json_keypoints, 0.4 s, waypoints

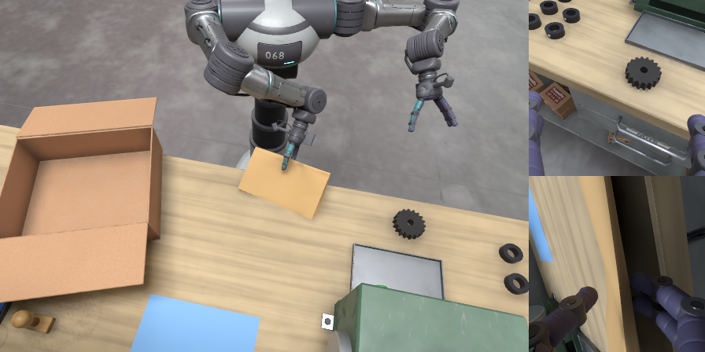R 359 -4 46, 69 -38 -61, -53 30 -79, 19, tips 0 -17 96, 8 13 97, -8 14 97. L 354 319 171, 82 7 -58, 9 -100 0, 83, tips 0 49 96, 8 -50 97, -8 -50 97. Camera 794 -112 743, -51 6 -86, 9 100 2
{"right": {"points": [275.9, 42.3, 119.9, 369.4, -9.7, 61.9, 348.3, 2.2, 30.7], "thumb": [0.0, -17.3, 96.1], "index": [7.6, 13.3, 96.7], "middle": [-7.6, 13.5, 96.7]}, "left": {"points": [255.9, 311.0, 240.4, 358.1, 268.0, 171.4, 349.3, 370.9, 171.4], "thumb": [0.0, 49.4, 96.3], "index": [7.6, -49.6, 97.3], "middle": [-7.6, -49.7, 96.9]}}

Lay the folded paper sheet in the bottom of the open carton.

{"right": {"points": [277.1, 41.3, 132.4, 366.8, -8.5, 68.9, 353.2, -0.8, 48.8], "thumb": [0.0, -7.9, 96.2], "index": [7.6, 6.9, 96.7], "middle": [-7.6, 7.1, 96.7]}, "left": {"thumb": [0.0, 49.1, 96.6], "index": [7.6, -48.6, 97.2], "middle": [-7.6, -49.6, 97.0]}}
